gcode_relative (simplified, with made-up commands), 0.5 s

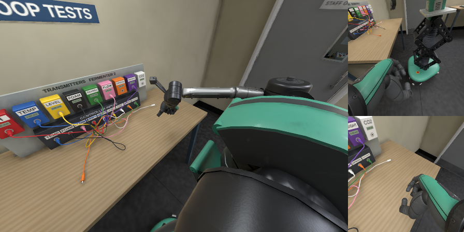R 421 -418 172, 37 27 -89, 26 -95 -19, 11, tips 18 29 107, 18 65 108, 7 44 74, -10 40 66, -22 39 59. L 199 533 86, -48 -17 -86, -31 95 -1, 12, tips 18 -28 106, 18 -66 108, 6 -44 74, -10 -41 66, -22 -39 60. Base. Head -52 37. Camera 87 -71 560, 45 -63 -64, -78 -62 6

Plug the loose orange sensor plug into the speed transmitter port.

T1 G91 G1 X0.0 Y0.0 Z0.0 A0.0 B0.0 C0.0 S10.7
M100 (base) -2.2 -22.0 -3.5
